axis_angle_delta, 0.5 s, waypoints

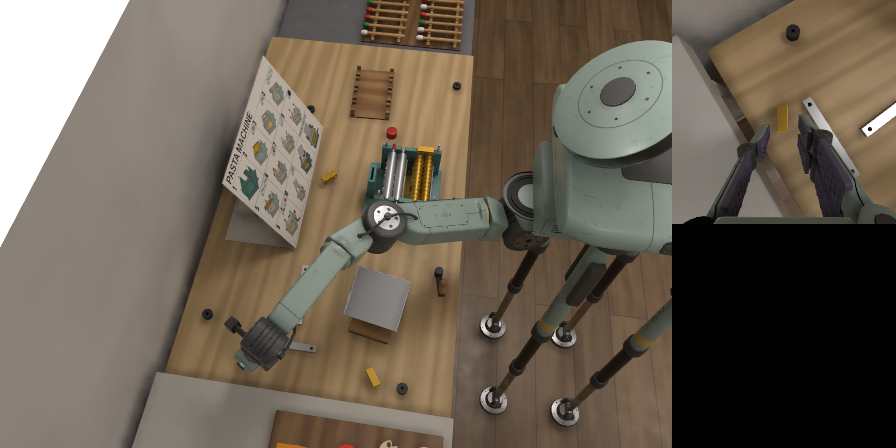R 805 388 80, 29 -18 -94, -54 -84 0, 36. Base. Camera 516 822 1387, 10 -52 -85, -99 -15 -2

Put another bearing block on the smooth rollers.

position: 0.0 -0.1 0.1; rotation: 0.80 -0.60 0.08 0.1
base: 0.6 1.3 0.0
